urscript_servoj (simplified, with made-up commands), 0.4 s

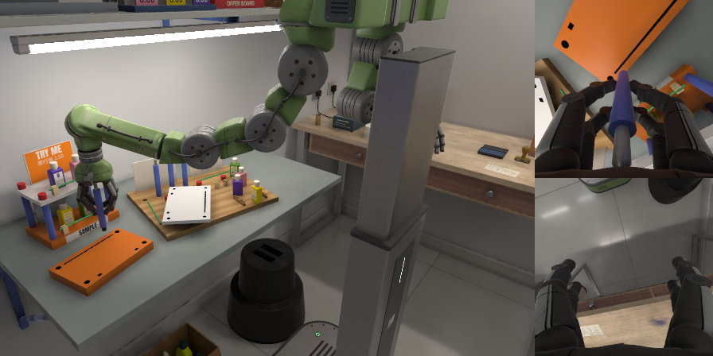R joints 100 -23 84 48 126 140 40, 10 -591 127, 0 0 -100, 97 -24 0, 126, tips 18 -74 147, 18 74 147, -18 74 147, -18 -74 147. L joints 36 28 30 48 130 135 -36, 524 514 112, 0 -1 -100, 64 77 0, 13, tips 18 13 146, 18 -16 146, -18 -6 143, -18 5 143. Torso joints 833. Base. Camera -438 958 677, 57 -70 -44, -77 -64 2
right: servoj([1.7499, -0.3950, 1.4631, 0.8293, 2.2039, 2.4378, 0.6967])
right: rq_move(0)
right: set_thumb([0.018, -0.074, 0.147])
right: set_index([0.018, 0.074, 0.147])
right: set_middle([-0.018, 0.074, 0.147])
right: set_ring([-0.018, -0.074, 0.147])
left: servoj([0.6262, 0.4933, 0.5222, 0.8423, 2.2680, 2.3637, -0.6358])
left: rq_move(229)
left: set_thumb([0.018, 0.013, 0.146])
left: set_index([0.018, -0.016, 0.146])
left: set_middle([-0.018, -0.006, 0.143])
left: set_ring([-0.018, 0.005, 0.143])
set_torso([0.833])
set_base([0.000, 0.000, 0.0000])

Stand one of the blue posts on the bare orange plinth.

right: servoj([1.7493, -0.3954, 1.4629, 0.8301, 2.2038, 2.4372, 0.6976])
left: servoj([0.8110, 0.6691, 0.4914, 0.5854, 2.3846, 2.1705, -1.5618])
left: rq_move(255)
left: set_thumb([0.018, -0.002, 0.139])
left: set_index([0.018, 0.007, 0.136])
left: set_middle([-0.018, 0.005, 0.137])
left: set_ring([-0.018, -0.006, 0.137])
